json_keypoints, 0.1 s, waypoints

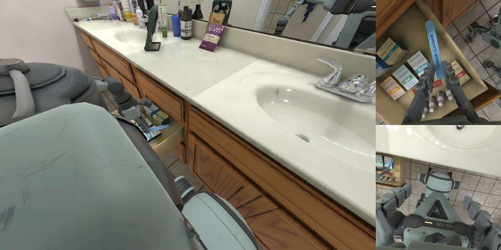R 329 46 1092, 0 0 -100, 0 -100 0, 116. L 229 487 621, 19 -9 -98, -42 -91 0, 19. Head 48 49. Camera 120 59 1091, 44 49 -75, 75 -66 0
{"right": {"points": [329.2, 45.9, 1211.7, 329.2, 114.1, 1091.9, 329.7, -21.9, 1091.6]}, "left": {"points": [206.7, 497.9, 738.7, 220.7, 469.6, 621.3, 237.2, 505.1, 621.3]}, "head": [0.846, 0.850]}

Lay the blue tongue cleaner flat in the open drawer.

{"right": {"points": [329.1, 45.7, 1211.8, 329.1, 113.9, 1091.9, 329.5, -22.1, 1091.7]}, "left": {"points": [208.1, 497.8, 728.8, 223.3, 472.3, 611.3, 237.4, 502.6, 611.3]}, "head": [0.857, 0.860]}
